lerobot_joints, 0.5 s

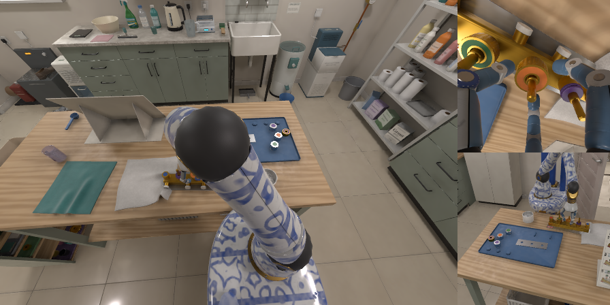R joints -66 27 -29 115 19 43 -59, 368 272 954, 0 0 -100, 10 100 0, 55, tips 0 -35 147, 31 17 147, -31 18 147. Torso joints 573. Base. Head -4 54. Camera 13 146 1588, 59 -4 -81, -7 -100 0
{"j1.pos": -65.6, "j2.pos": 26.8, "j3.pos": -29.0, "j4.pos": 114.8, "j5.pos": 18.5, "j6.pos": 42.8, "j7.pos": -58.9, "grip.pos": 39, "thumb_x.pos": 0.0, "thumb_y.pos": -35.4, "thumb_z.pos": 146.7, "index_x.pos": 30.9, "index_y.pos": 17.5, "index_z.pos": 146.6, "middle_x.pos": -30.6, "middle_y.pos": 17.9, "middle_z.pos": 146.6, "t1.pos": 572.8, "forward.pos": 0.0, "left.pos": 0.0, "turn_left.pos": 0.0, "pan.pos": -4.0, "tilt.pos": 54.0}

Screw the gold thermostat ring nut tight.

{"j1.pos": -60.8, "j2.pos": 26.8, "j3.pos": -23.2, "j4.pos": 115.0, "j5.pos": 15.4, "j6.pos": 41.1, "j7.pos": -83.4, "grip.pos": 38, "thumb_x.pos": 0.0, "thumb_y.pos": -35.3, "thumb_z.pos": 146.8, "index_x.pos": 30.8, "index_y.pos": 17.4, "index_z.pos": 146.6, "middle_x.pos": -30.1, "middle_y.pos": 18.1, "middle_z.pos": 146.7, "t1.pos": 573.2, "forward.pos": 0.0, "left.pos": 0.0, "turn_left.pos": 0.0, "pan.pos": -4.0, "tilt.pos": 54.0}
